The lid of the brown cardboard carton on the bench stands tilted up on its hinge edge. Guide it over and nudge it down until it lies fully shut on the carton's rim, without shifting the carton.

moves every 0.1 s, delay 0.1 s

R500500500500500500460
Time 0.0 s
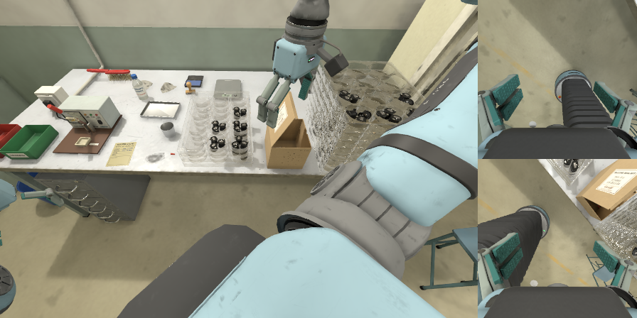C552 R525569340500600500573500569120e578509311 L368618293500600500573500569120e408576251

R500504508501500499460
R501510521502501499460
R501515533503501498460
R501519542504501497460
R503521545505501497460
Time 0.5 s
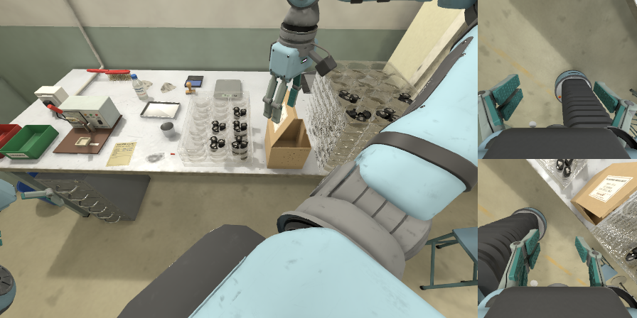C552 R525574351502600501573497568060e575510316 L368618293500600500573500569120e408576251

R504522545506502497460
R505522543507502498466
R505523543508501498500
R506524544508501498500
R507524545508502498500
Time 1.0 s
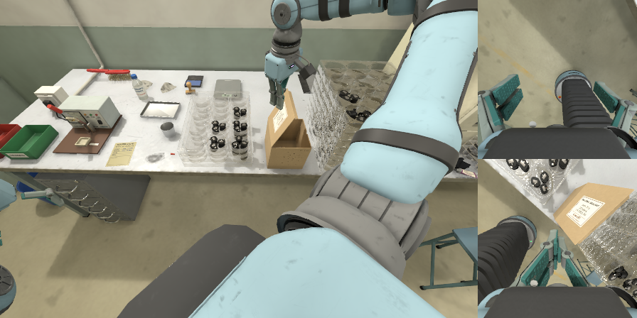C552 R528587375507599509575488565000e565513326 L368618293500600500573500569120e408576251

R507521541508501498500
R507517534508501498500
R505510523507501499500
R503503510
hold
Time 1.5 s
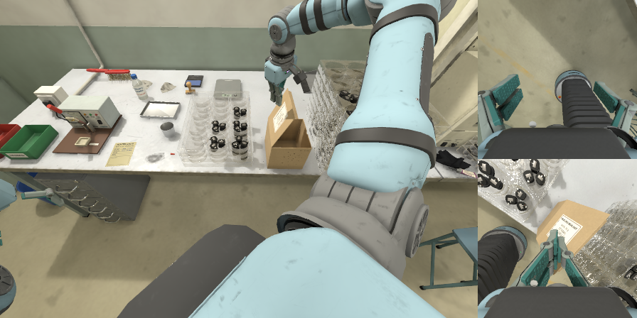C552 R532596392511598518576480562000e556517333 L368618293500600500573500569120e408576251

hold
R501502500
R507512504500500499500
R515522507500500498500
R522524507500501497500
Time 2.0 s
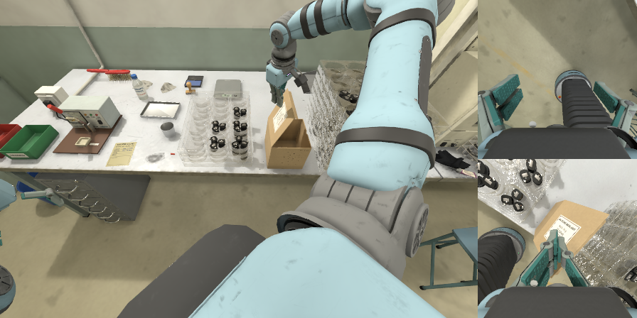C552 R534599393511597519576479562000e556519334 L368618293500600500573500569120e408576251

R527521504499502497500
R529518501499502496500
R528516500499502495500
R526517500499502496500
R524520501499502496500
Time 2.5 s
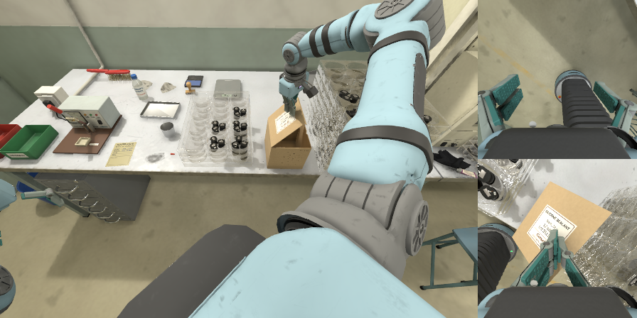C552 R548610395518597517576476560000e561527336 L368618293500600500573500569120e408576251

R522524501499501496500
R520525501500501497500
R517527500501501498500
R514526499502500498500
R510524498
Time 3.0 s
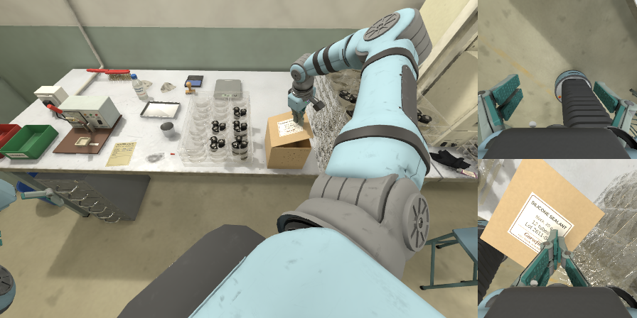C552 R559624395522596516576473558000e563535337 L368618293500600500573500569120e408576251

R506521499502499499500
R503515500
R501511500
R500505500
R500501500
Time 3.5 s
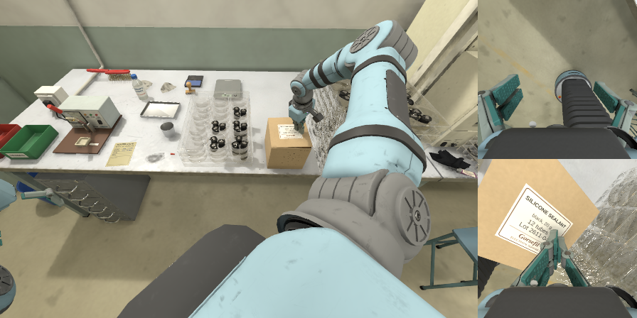C552 R561633394524596518576471559000e561539339 L368618293500600500573500569120e408576251

hold
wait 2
R500501500
R500502500
R500502500
R500502500
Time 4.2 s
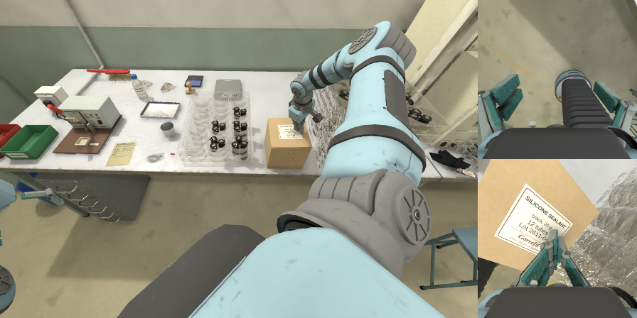C552 R561634395523596518576471559000e561540340 L368618293500600500573500569120e408576251

hold
R499501500
R499502500
hold
R500500500
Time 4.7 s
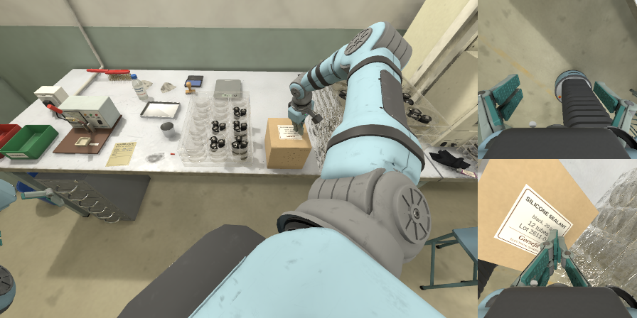C552 R561635395523596518575470559000e560540340 L368618293500600500573500569120e408576251

hold
R500500500
hold
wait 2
R499490500
R497479500500500500540
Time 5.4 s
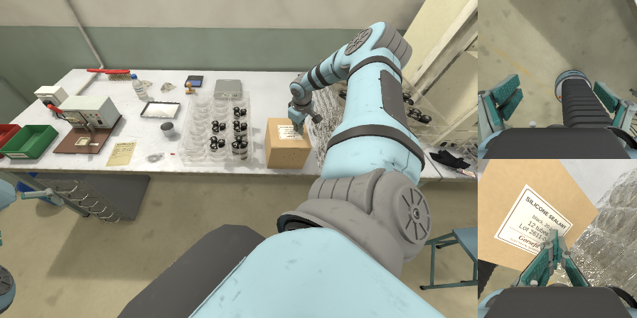C552 R561634395523596518576471559000e560540340 L368618293500600500573500569120e408576251

R493467499500500500540
R490458498500500500540
R485454498500500500540
R482457498500500499540
R488474499499501499540
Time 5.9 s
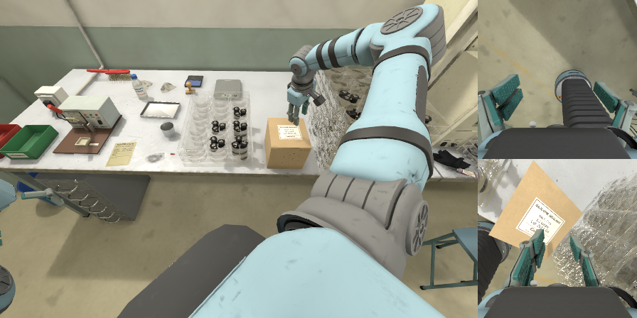C552 R555614395523596519575471559056e567533335 L368618293500600500573500569120e408576251

R495490500499501500540
R500499501500500500539
hold
hold
hold
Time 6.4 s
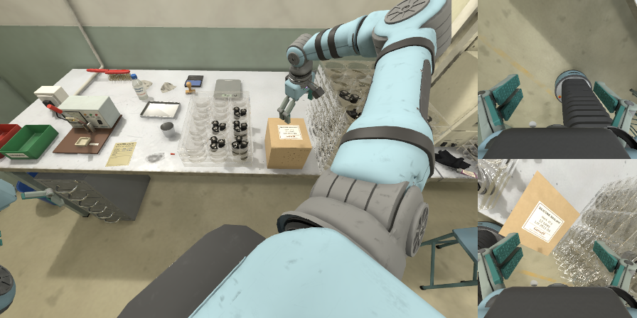C552 R553610394523595519576470558120e565529334 L368618293500600500573500569120e408576251

hold
hold
hold
hold
hold
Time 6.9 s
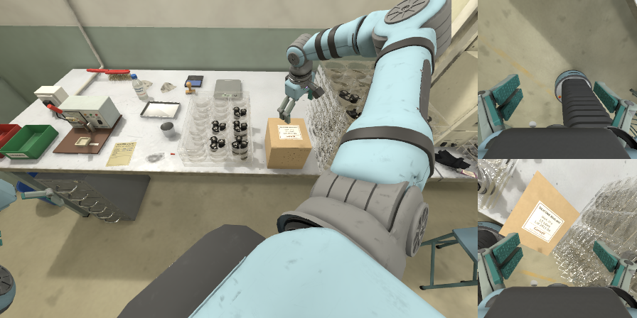C552 R553610395523595519576470558120e566529335 L368618293500600500573500569120e408576251

hold
R500500499
hold
hold
hold
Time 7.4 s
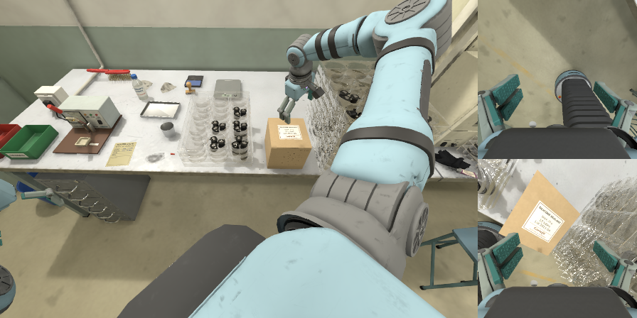C552 R553610394523595519576470558120e566529335 L368618293500600500573500569120e408576251

done
